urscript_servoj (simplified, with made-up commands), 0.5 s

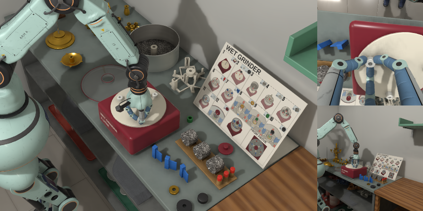R joints 36 35 112 6 29 -107, 366 -274 135, 0 0 -100, 42 91 0, 16, tips 0 -15 146, 14 8 146, -14 8 146. Torso joints 312. Base. Camera -229 -1202 1365, 41 55 -73, 81 -59 0
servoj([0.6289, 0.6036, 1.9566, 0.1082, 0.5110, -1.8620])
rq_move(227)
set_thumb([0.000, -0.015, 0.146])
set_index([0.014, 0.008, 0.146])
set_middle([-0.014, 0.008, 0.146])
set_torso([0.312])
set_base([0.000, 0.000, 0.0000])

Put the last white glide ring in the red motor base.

rq_move(213)
set_thumb([0.000, -0.020, 0.147])
set_index([0.018, 0.010, 0.146])
set_middle([-0.018, 0.010, 0.147])
